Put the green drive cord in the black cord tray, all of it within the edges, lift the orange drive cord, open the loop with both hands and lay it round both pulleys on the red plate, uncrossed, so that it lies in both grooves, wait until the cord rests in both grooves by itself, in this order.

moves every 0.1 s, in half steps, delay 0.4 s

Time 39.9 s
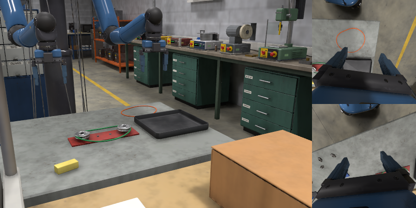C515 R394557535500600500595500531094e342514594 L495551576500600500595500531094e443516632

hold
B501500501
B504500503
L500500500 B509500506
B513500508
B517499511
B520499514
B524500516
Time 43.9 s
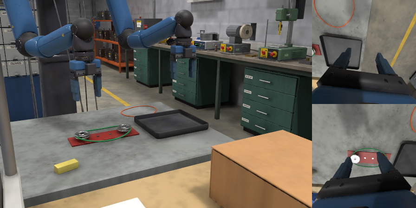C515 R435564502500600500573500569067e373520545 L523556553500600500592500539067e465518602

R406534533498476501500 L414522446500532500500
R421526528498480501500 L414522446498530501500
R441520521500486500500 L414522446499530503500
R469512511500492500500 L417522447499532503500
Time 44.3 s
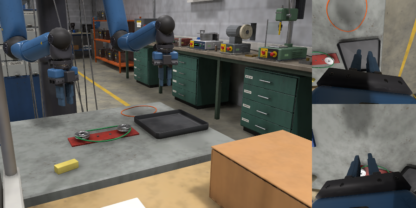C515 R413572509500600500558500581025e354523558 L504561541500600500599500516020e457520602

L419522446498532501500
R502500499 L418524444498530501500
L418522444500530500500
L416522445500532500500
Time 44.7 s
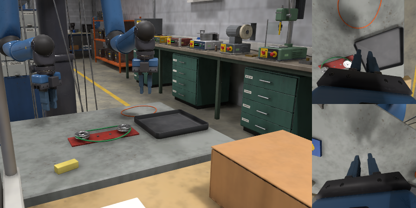C515 R397577515501600500547500589025e341522571 L483566527500600501599500489020e451520599

L414522446498532501500
L414520446498530501500
L416520445498530501500
L419522446499532503500
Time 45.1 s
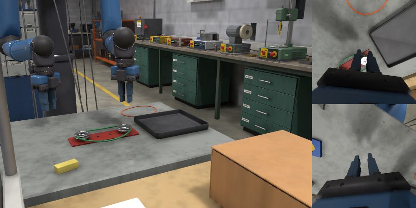C515 R398577515500600500546500589025e341522571 L467571516501600501595500468020e448519594

L423524448501530502500
L439536460500524500500
L460548472498518501500
L482552485498512501500
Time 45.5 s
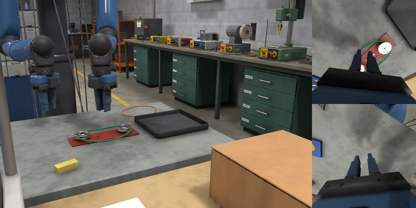C515 R397577515500600500546500589025e341522571 L448576504500600500585500447020e444516585

L494546494
L500536500
L502524499
L502512499
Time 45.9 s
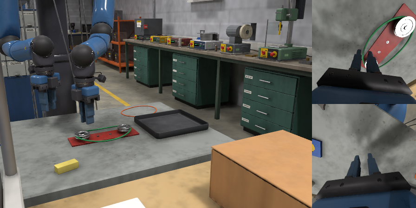C515 R397577514500600500546500589025e341522571 L437585496500600501574500433020e439511575

L500504500
hold
hold
hold
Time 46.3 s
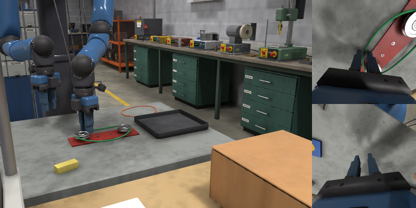C515 R398577515500600500546500589025e341522571 L437592496500600500574500432020e439509572

L500500500500502500480
hold
L500500500500500500500
hold
hold
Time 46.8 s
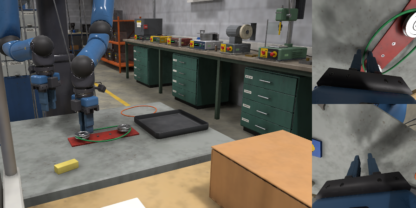C515 R397577515500600500546500589025e341522571 L436593496500600500574500432020e439509572

hold
L500498500
L497494495500504500500
L492488491500508500500
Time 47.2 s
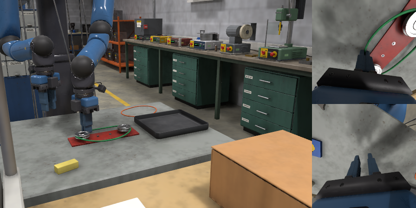C515 R397577515500600500546500589025e341522571 L436593496500600500573500432003e439509572

L487480487500510500500
L489474486500512500500
L496466489500508500500
L509460495500504500500
L532454502500506500500
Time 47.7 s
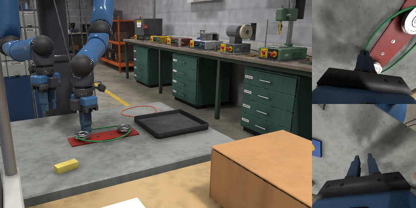C515 R398577515500600500546500589025e341522571 L436592495500600500571500430003e439508571

L552450506500510500500
L564450502500512500500
L567446491499514498500
L561442470494518494500
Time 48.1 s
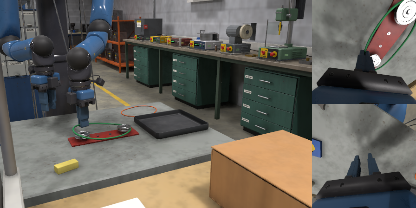C515 R397577515500600500546500589025e341522571 L435584492500600500567500426003e439508570

L557440452489524493500
L557438452486524492500
L561438466485524490500
L569444494486522492500
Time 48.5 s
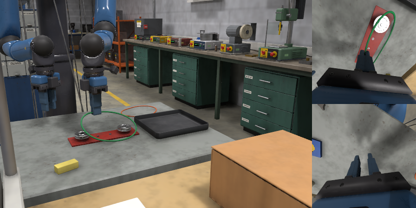C515 R398577515500600500546500589025e341522571 L448573492500600499560499420003e444509572

L578456521487520494500
L585478540491520496500
L587494548495520499500
L587504548499520498500
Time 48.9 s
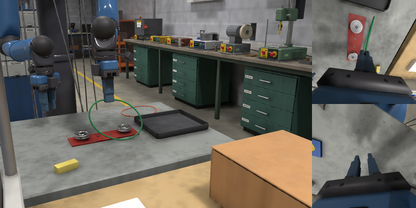C515 R397577514500600500546500589025e341522571 L461560483505599489544488411003e448507569

L587506548500520500500
L585504549500520500500
L583504549499518498500
L571502541499514498500
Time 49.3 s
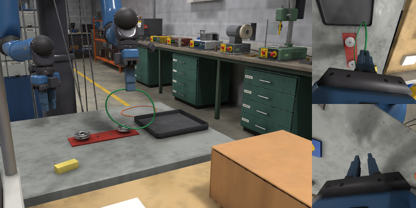C515 R398577515500600500546500589025e341522571 L482554492505598481527480406003e455512579

L552502532500512500500
L530502519
L514500508
hold
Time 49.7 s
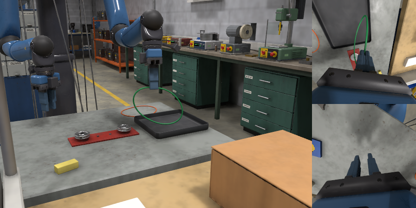C515 R398577514500600500546500589025e341522571 L498555501503598480515479403003e460513583

hold
L500500500500502500500
hold
hold
